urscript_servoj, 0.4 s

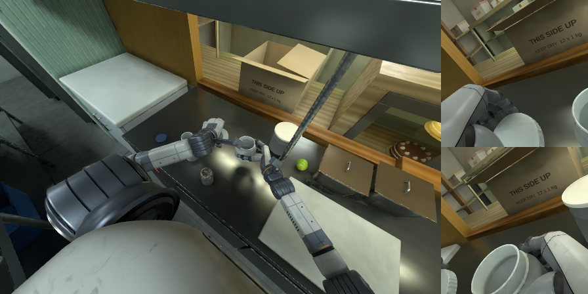R joints 28 10 -63 76 21 -7 86, 451 179 134, -3 94 -34, 100 3 1, 80, tips 13 1 124, 21 95 125, 4 96 125, -12 97 121, -28 92 108. L joints -10 49 -13 131 -5 -74 73, 417 284 171, 33 5 -94, -82 -48 -31, 70, tips 15 -4 125, 21 -88 125, 4 -90 125, -13 -85 122, -27 -85 109. Torso joints 719. Head 37 54. Camera 98 44 650, 46 35 -81, 61 -80 0
servoj([0.4943, 0.1738, -1.0940, 1.3195, 0.3647, -0.1299, 1.5091]) # right
rq_move(44) # right
set_thumb([0.013, 0.001, 0.124]) # right
set_index([0.021, 0.095, 0.125]) # right
set_middle([0.004, 0.096, 0.125]) # right
set_ring([-0.012, 0.097, 0.121]) # right
set_little([-0.028, 0.092, 0.108]) # right
servoj([-0.1695, 0.8583, -0.2277, 2.2942, -0.0889, -1.2854, 1.2721]) # left
rq_move(69) # left
set_thumb([0.015, -0.004, 0.125]) # left
set_index([0.021, -0.088, 0.125]) # left
set_middle([0.004, -0.090, 0.125]) # left
set_ring([-0.013, -0.085, 0.122]) # left
set_little([-0.027, -0.085, 0.109]) # left
set_torso([0.719])
set_head([0.6505, 0.9502])

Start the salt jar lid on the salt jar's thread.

servoj([0.7006, 0.0280, -1.3398, 1.0224, 0.4930, 0.0457, 1.5733]) # right
rq_move(83) # right
set_thumb([0.020, 0.065, 0.104]) # right
set_index([0.021, 0.056, 0.121]) # right
set_middle([0.005, 0.074, 0.123]) # right
set_ring([-0.012, 0.085, 0.122]) # right
set_little([-0.028, 0.092, 0.109]) # right
servoj([0.2481, 0.5968, -0.3531, 2.1972, -0.0497, -1.7425, 1.1524]) # left
rq_move(109) # left
set_thumb([0.014, -0.023, 0.124]) # left
set_index([0.020, -0.078, 0.125]) # left
set_middle([0.004, -0.084, 0.124]) # left
set_ring([-0.013, -0.083, 0.122]) # left
set_little([-0.028, -0.086, 0.109]) # left
